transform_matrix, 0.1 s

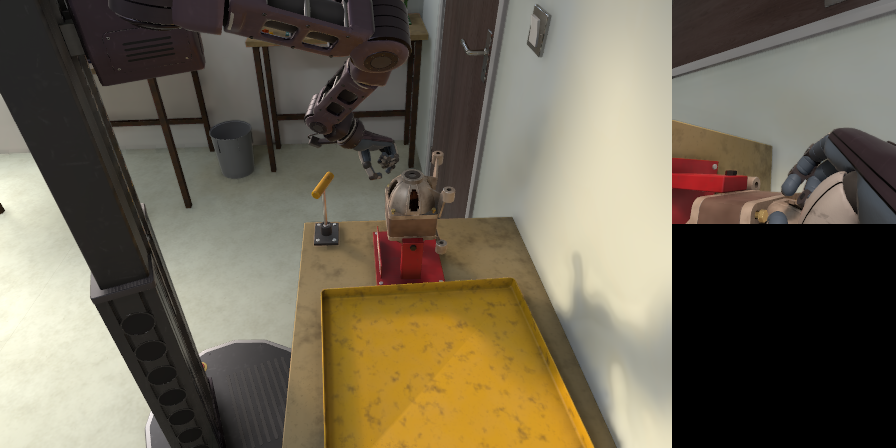R 448 -39 195, 20 -50 -84, 92 38 -1, 7, tips 14 25 90, 15 53 91, 5 36 63, -9 33 55, -18 32 50. Base. Camera 53 -822 767, 26 74 -62, 93 -36 -4
matrix: -0.324 0.925 0.199 0.448 0.779 0.380 -0.499 -0.039 -0.537 -0.006 -0.844 0.195; gripper: 0.007; thumb: 0.014 0.025 0.090; index: 0.015 0.053 0.091; middle: 0.005 0.036 0.063; ring: -0.009 0.033 0.055; little: -0.018 0.032 0.050
base: 0.000 0.000 0.000

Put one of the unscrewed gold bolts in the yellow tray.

matrix: -0.327 0.921 0.214 0.453 0.775 0.391 -0.497 -0.049 -0.541 0.004 -0.841 0.181; gripper: 0.008; index: 0.014 0.054 0.091; ring: -0.009 0.034 0.055; little: -0.018 0.032 0.051
